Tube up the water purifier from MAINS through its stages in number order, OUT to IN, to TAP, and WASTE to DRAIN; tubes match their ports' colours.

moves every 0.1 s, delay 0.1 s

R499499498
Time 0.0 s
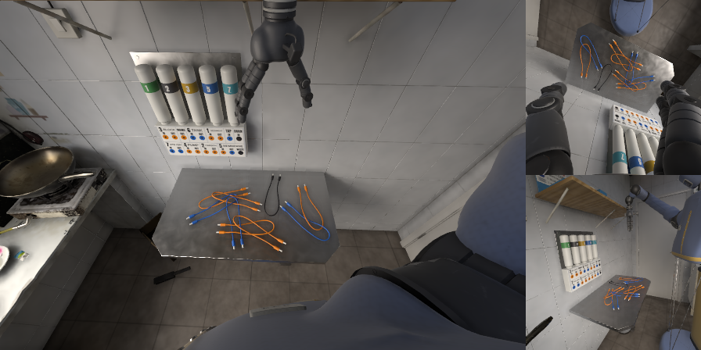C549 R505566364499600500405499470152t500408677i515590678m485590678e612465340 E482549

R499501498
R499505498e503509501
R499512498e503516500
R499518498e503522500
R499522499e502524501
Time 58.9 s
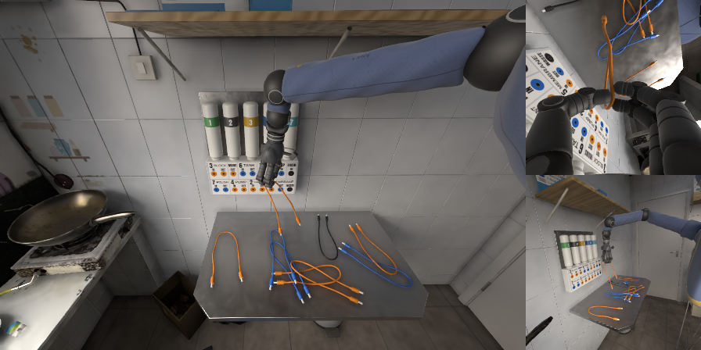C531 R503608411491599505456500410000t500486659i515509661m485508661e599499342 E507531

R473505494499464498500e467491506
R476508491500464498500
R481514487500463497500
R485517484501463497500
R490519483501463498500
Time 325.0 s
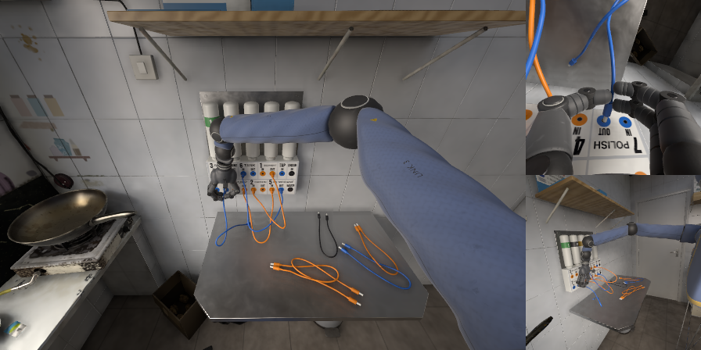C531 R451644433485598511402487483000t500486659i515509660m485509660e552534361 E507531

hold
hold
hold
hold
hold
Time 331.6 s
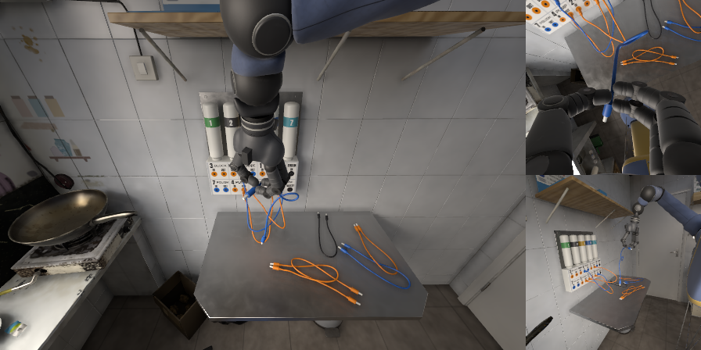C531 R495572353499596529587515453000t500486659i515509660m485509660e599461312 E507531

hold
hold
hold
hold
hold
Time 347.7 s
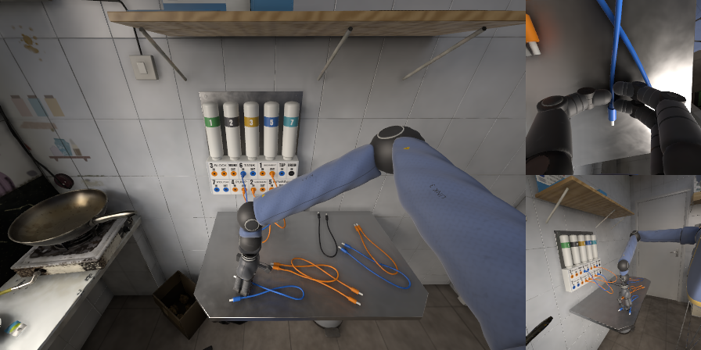C531 R482696362492600503459500409002t500485659i515509660m485512660e581552362 E507531

Rt500501499i500500501
Rt500503498i500499499m500498499
R500502500t500505498i500498499m500497499
R500500499
R500496499m500497499
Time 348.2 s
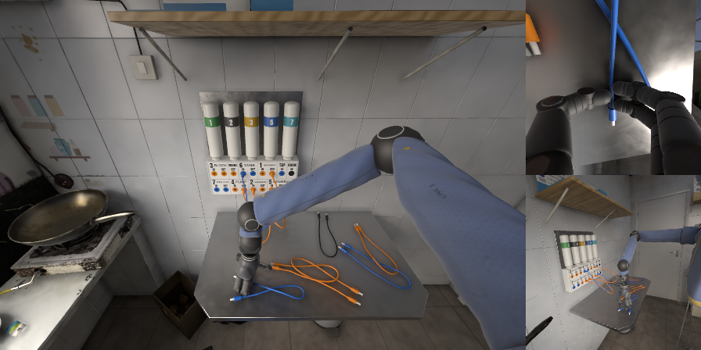C531 R483696362492600503459500409001t500486658i515508659m485511660e581552362 E507531

R499491499e502492499
R499483499
R499477499t500502498i500498499m500498499
R499475499
R499478499
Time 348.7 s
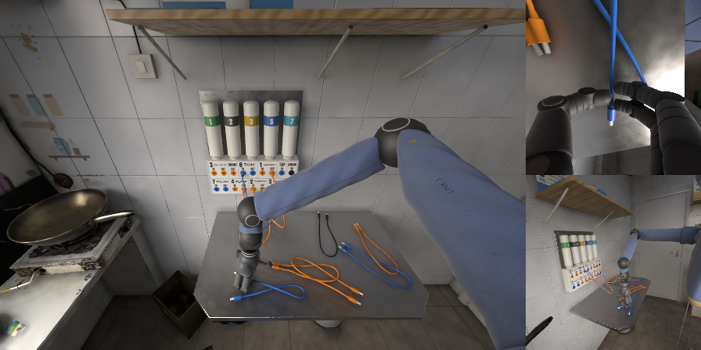C531 R483689362492600504460500409001t500486659i515508660m485510660e582546361 E507531

R499486500
Rt500503499
hold
R499499499
hold
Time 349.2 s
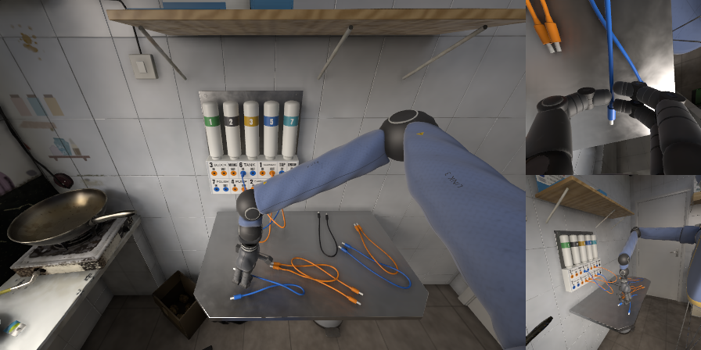C531 R483683362492600503460500409001t500486659i515508660m485510660e583542360 E507531

hold
R499496499
R499482499
R499465499e504473495
R501448498500501499500
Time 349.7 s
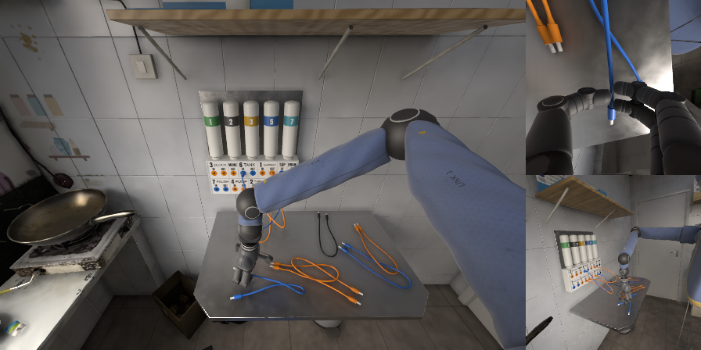C531 R483680362492600503460500409001t500486659i515508660m485510660e583540359 E507531

R503439497500503499500
R505433497499506500500e518458485
R506432498499508501500t500503498e520456482
R505433498499510501500i500497499
R505434497498512500500t500504498
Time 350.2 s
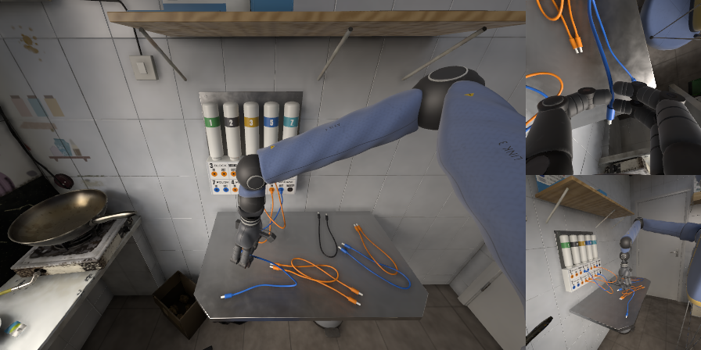C531 R485649361491600504453500412001t500486659i515508660m485510660e590518353 E507531

R506433498498514500500m500498499e518464479
R505433498498514501500i500496498e518463477
R505432497501514501500t500504497e518463475
R506432496505514501500t500504498e517462473
R505434496510514502500e516461470
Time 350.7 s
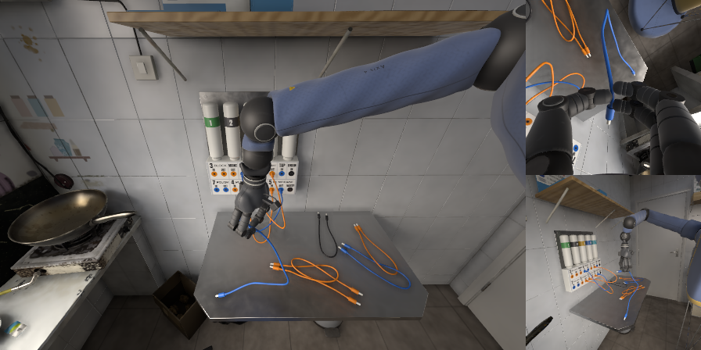C531 R488614360490599506433497426000t500486659i515508660m485510659e600497340 E507531

R504434498513513503500e514460468
R498440506513513504500e507467473
R489451518510513504500e497477484
R478482534503513504500e483498505
R468510546497513504500e472517524
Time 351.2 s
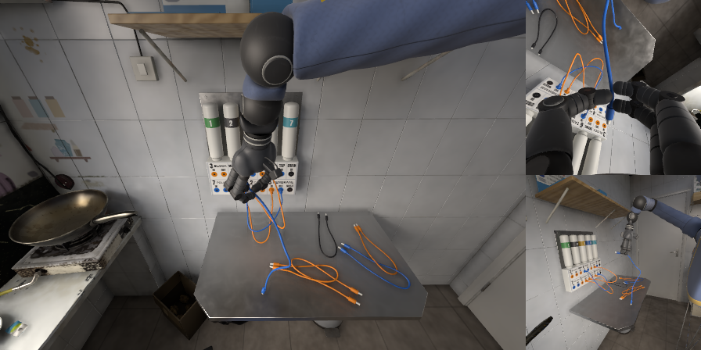C531 R488581364488595528417505445000t500487659i515508660m485510659e604478327 E507531

R465528552494513504500e468529533
R465532552493513505500m500498499e467532534
R466532549493513505500
R467531547493513504500t500504497
R466532547493513504500t500504498
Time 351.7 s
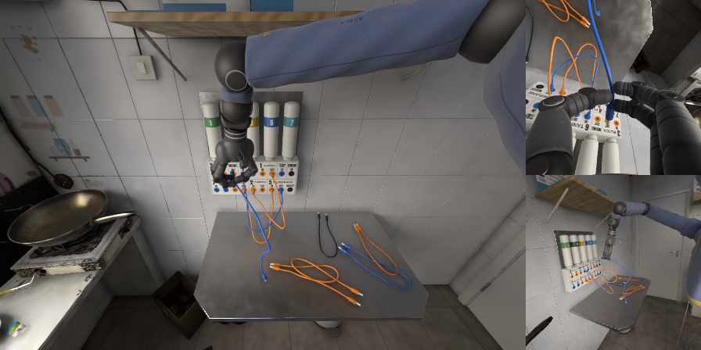C531 R472593389487597520406494467000t500487659i515508660m485510659e586491341 E507531

R466533548494514503500m500498500
R468540546494514503500e458539523
R472545539495513503500e463540520
R481554530498511502500m500497499e474543518
R489560522500508502500t500505497e483545517
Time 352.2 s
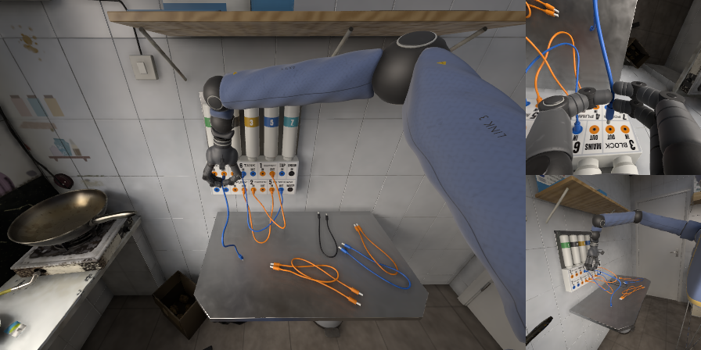C531 R455615415485598510401486495000t500487659i515508660m485509660e562513355 E507531

R494560520501506501500t500504497m500498499e487544514
R495552522501503501500e486539511
R496538523
R496524522
R497514516
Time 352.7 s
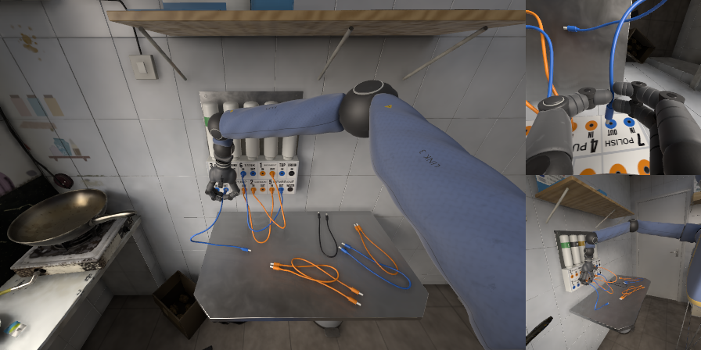C531 R452640426485598510401485502000t500486659i515508660m485509660e555528359 E507531

R498509509
R499503504
hold
hold
R499499499
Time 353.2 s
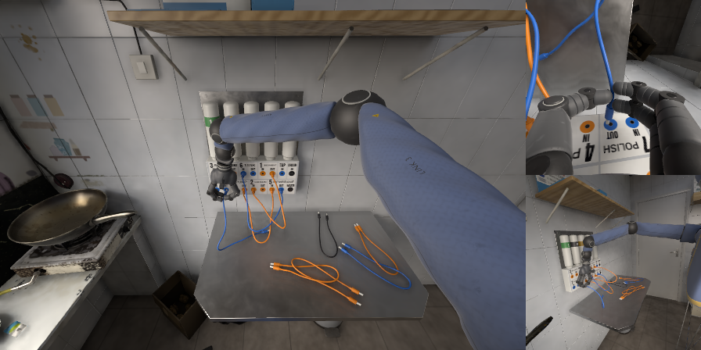C531 R452644431485598511401484502000t500487659i515508660m485509660e552532360 E507531

hold
hold
hold
hold
hold
